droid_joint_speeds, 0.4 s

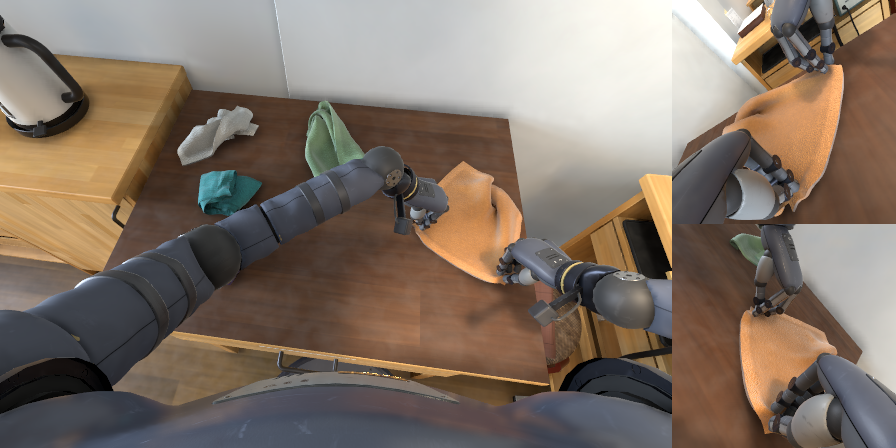R joints 24 89 -80 126 -10 -26 84, 334 -336 837, 5 1 -100, 95 31 5, 1, tips 15 37 126, 20 53 126, 2 52 126, -12 47 122, -27 49 109. L joints 41 -4 -65 68 53 -56 -29, 455 -189 818, 0 -3 -100, -12 99 -3, 0, tips 13 -48 123, 22 -49 125, 4 -50 125, -13 -47 121, -28 -49 109. Torso joints 764. Base. Head 0 62. Camera 114 0 1456, 47 0 -88, 0 -100 0

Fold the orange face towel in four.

[0.00, 0.00, 0.00, 0.00, 0.00, 0.00, 0.00, 1.00, 0.000, 0.000, 0.000, 0.000, 0.000, 0.000, 0.000, 0.000, 0.000, 0.000, 0.000, 0.000, 0.000, 0.000, 0.000, 0.13, 0.06, -0.15, 0.09, 0.11, 0.02, 0.15, 1.00, 0.000, 0.000, 0.000, 0.000, 0.000, 0.000, 0.000, 0.000, 0.000, 0.000, 0.000, 0.000, 0.000, 0.000, 0.000, 0.000, 0.000, 0.000, 0.000, 0.00, 0.00]
